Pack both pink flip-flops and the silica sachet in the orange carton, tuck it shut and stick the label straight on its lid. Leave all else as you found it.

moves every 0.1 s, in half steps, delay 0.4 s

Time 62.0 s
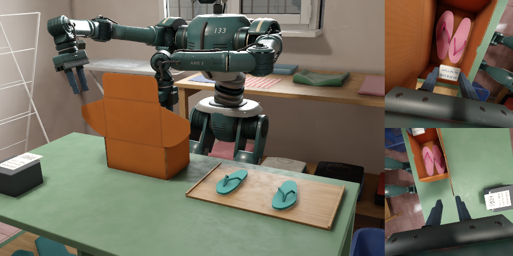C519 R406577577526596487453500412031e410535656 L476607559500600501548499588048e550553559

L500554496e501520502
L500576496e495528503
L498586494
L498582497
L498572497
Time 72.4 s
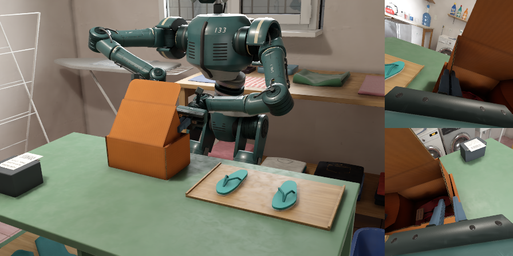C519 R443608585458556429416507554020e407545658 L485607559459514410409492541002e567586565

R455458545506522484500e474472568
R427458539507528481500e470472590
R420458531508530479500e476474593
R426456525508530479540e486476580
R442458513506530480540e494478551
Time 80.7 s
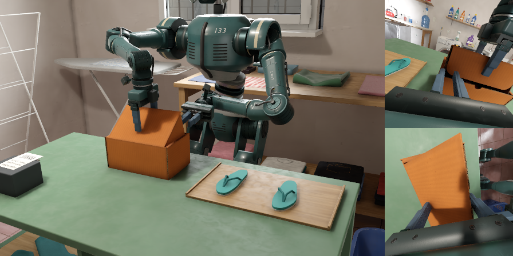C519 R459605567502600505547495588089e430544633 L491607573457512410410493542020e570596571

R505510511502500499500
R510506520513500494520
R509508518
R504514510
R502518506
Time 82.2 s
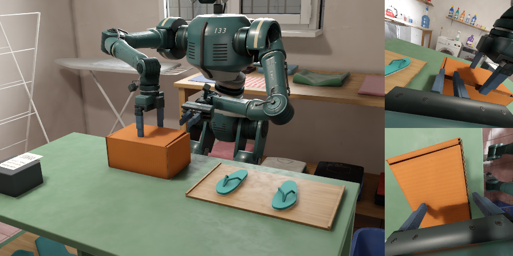C519 R461613572498600496547505588109e424545637 L491607573457512410410493542020e570596571

R494482499
R489462498500498500460
R476458492487492499460
R460470490476484499460e460482542
R449480487470482498460e454490550
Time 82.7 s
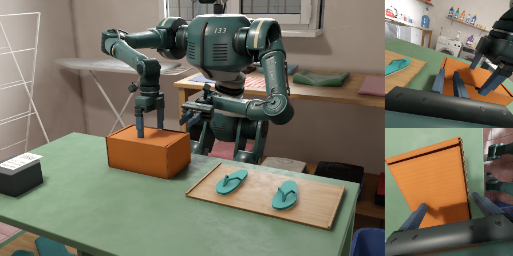C519 R461613572498600496547505588109e424545637 L491607573457512410410493542020e570596571

R445482485468482499467 L501500497502500499500
R447484486468482499500 L506490494513500494500e515502502
R445484488467480497500 L511480488523500488480e524502501
R445482488467480497500 L513480483528502485500e526494496
R447482486468482499500 L511484476530502484500e520482487
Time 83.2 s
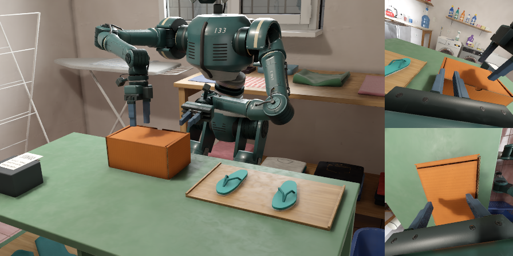C519 R451604569500597478537521591075e417541645 L491607573457512411410493542020e570596571

R447482486468482499500 L510486475530502484500e516474485
R447482486468482499500 L510488475530502484500e516474485
R446480489467482497500 L510488475530502484500e515474483
R448482488467482497500 L510488475530502484500
R445482488468482499500 L508488476530502484500
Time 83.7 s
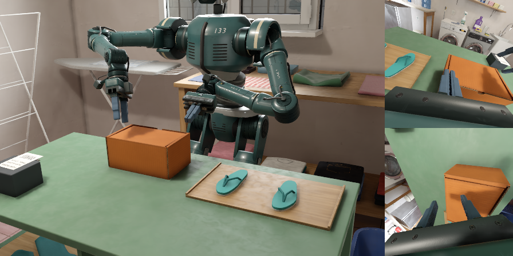C519 R436600566508586450521548585055e406545661 L494603569459538417409495542000e575594570

R448482488468480499500 L506490475530502484500
R449484490467480500500 L503492475531502482500
R449488490467482500500 L500492474531502482500
R450494492468482499500 L495492473530502484500e486474485
R450498492468484499500 L489492467530502484500e485464481
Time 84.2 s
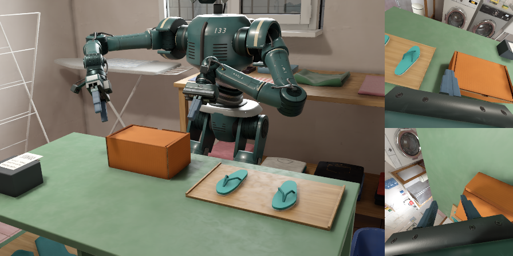C519 R421594563520567429508571570055e401552675 L497599562466565432410497543000e578587566

R452504492472496501500 L483492466533502484500e478456481
R452510492477508505500 L479492466533502484500e469452482
R452514492483522506500 L476494466530504484500e466452484
R451518493490532506500 L473494465530504484500e461454487
R452522495492534505500 L474494467530502484500e456454490
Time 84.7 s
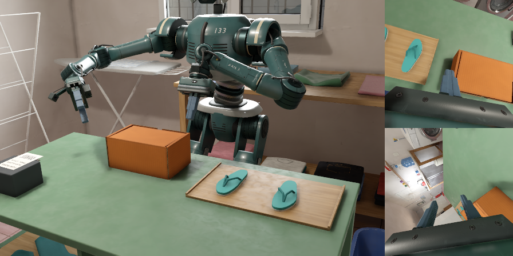C519 R407592560533543416500589546055e401566680 L495597553477587456410499544000e575580562

R454526494490534506500 L475494468528502485500e451454493
R466526495492528505500 L481494474521500489500e465462496
R478518495495520503500 L489496483513500494500e477472498
R480518498497518502500 L493496488510500494500e479482501
R476518499495518503500 L491498489508500495500e479482501
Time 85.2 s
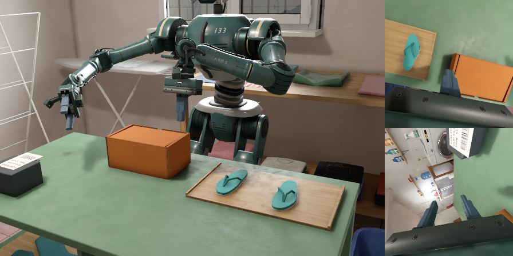C519 R394597559509533406504594533055e402570683 L488596544492598484411500546000e565567558

R462528500493526504500 L493500493505500497500
R453538501493534504500
R450536499493536507500e513494454
R455536500493536507500e515510457
R461534501493532507500e516518462
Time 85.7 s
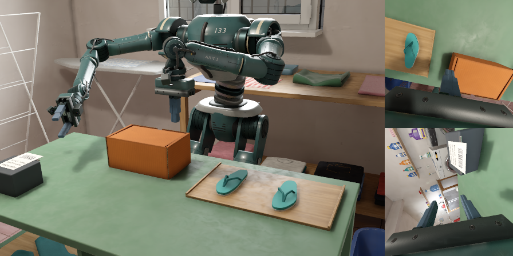C519 R386603558488527404507596526055e400558679 L485595540498600497412500547000e557559557

R469530500494526506500
R483516499497516502500
hold
hold
hold
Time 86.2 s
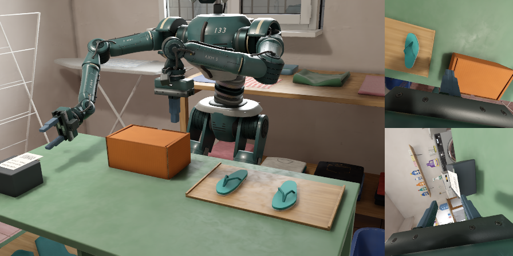C519 R374612558457518411508598516055e403557667 L485595540499600497412500547000e557559557

R492516491500500500474
R484532482500502500500
R482534476
R481522474500502500500
R481514474
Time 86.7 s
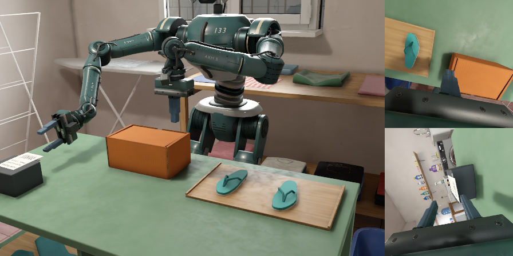C519 R372613558453517413508599515055e405559665 L485595540499600497412500547000e557559557

R487508475
R493504485
hold
R498500501
R500500500500500500471
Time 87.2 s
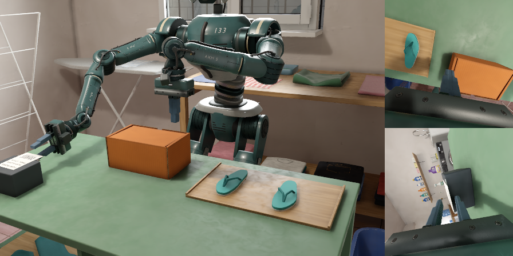C519 R367620551452517414509599515029e410567658 L485595540499600497412500547000e557559557

hold
hold
hold
hold
hold
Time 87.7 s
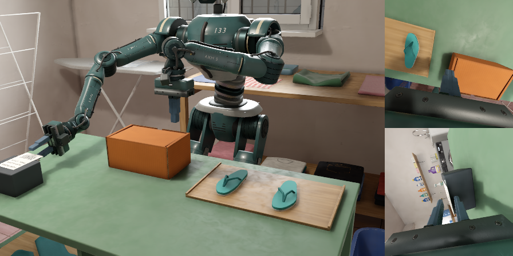C519 R367620550452517414509599515021e411569656 L485595540499600497412500547000e557559557

hold
hold
R502486506
R505468508
R507454512e479458516
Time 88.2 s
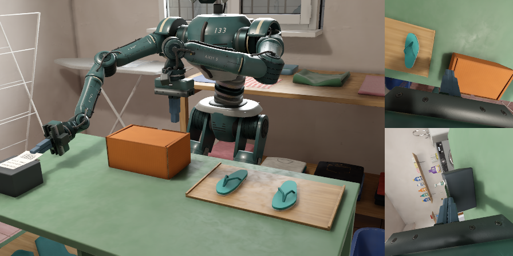C519 R367620550452517414509599514000e411569656 L485595540499600497412500547000e557559557

R517456513e481454519
R543458515e479464527
R568460518e481468533
R584460520
R588460520
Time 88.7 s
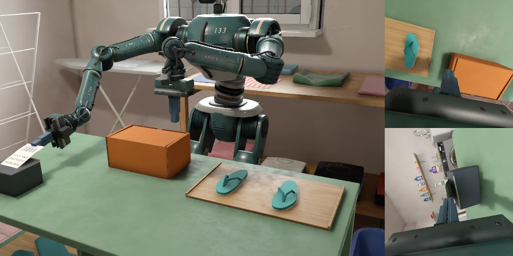C519 R369613552452517414509599515000e408563659 L485595540499600497412500547000e557559557

R591462521
R592462522
R594464521e500476496
R596466520e506478487 Le500502500
R596474520e509486480
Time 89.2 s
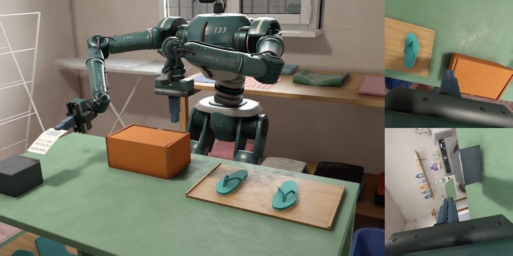C519 R389602557452517414509598515000e404554666 L485595540499600497412500547000e557559557

R596482520498498501500e509494477
R594492521e514506470
R593498519e519512459
R591504521499500498500e523516457
R591508521e528516451
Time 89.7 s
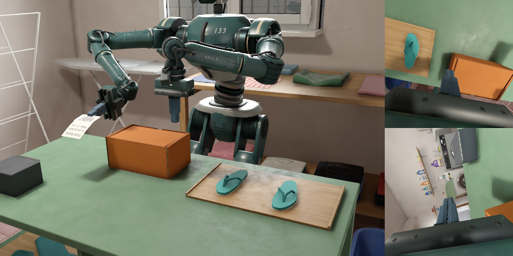C519 R416594563452518414508598515000e404548664 L485595540499600497412500547000e557559557

R591512521
R591510521
R589512522500498500500
R584510520e546524450
R563508514
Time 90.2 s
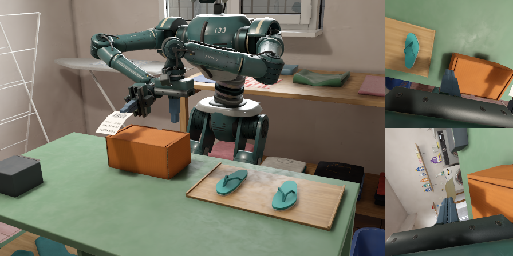C519 R441595569453517413509599515000e410551654 L485595540499600497412500547000e557559557

R543506508
R519502504
hold
L500500500
hold
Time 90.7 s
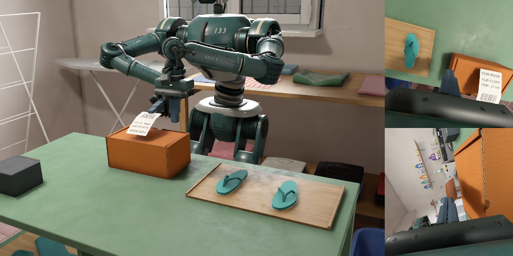C519 R462598574454517413508598515000e421558641 L485595540499600497412500547000e557559557

R499502498 L498502501
R501514497 L481508512
R501528497502502499500 L461514525
R499532498 L440522536
R500528500502502499500 L426528544500502500500
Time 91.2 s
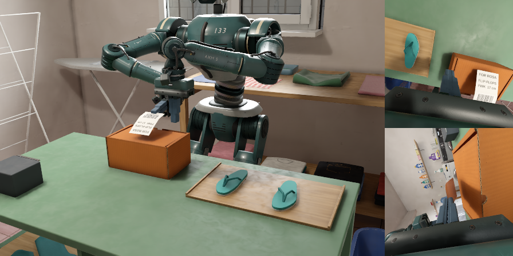C519 R464598574454517413508598515000e423559639 L485595540499600497412500547000e557559557

R504526502503500498500 L418532550
R502526503505500497500 L418532550
R502524503 L430536542
R501522502503500498500 L447538531
R501514502 L471538518
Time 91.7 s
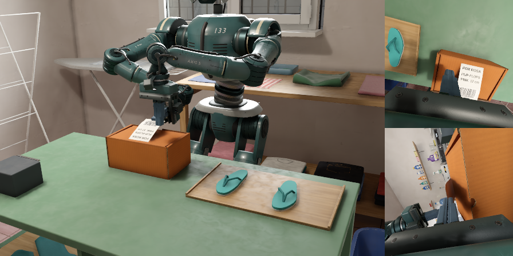C519 R464605573453519414509598516000e424563639 L470600549499600497412500547000e546561561

L490536506
R500500500 L500532500e504510500
Re501494497 L500524500
L500512500
hold
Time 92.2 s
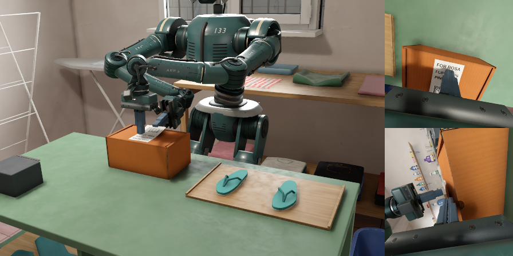C519 R464610574453522414511598519000e425567639 L456609557499600497412500547000e531564569

hold
hold
R500498500500500500514
hold
R500496500
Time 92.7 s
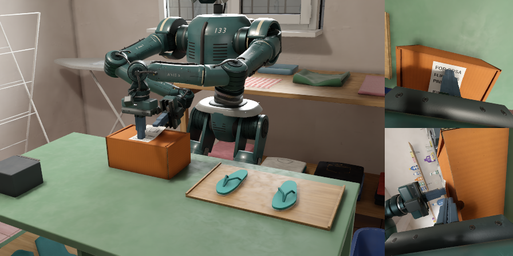C519 R464610574453522414511598519000e425566639 L456614557499600497412500547000e531565569

R501496502 L499506498
R505496508
R509494518 L499504498
R516490533 L499494498
R520488542 L501482502
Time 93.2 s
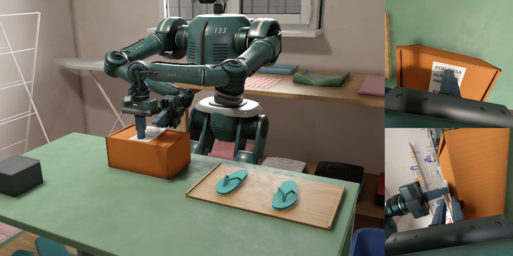C519 R465609574453522414511598519014e425566639 L456614557499600497412500547000e531565569

R512488545500498500500e497498502 L510476515
R496488543500494500500e483484511 L518482531
R471492540500490500500e455482538 L519498538
R449496539500486500500e431492574 L518514536
R442498539500484500500e419496601 L511524521
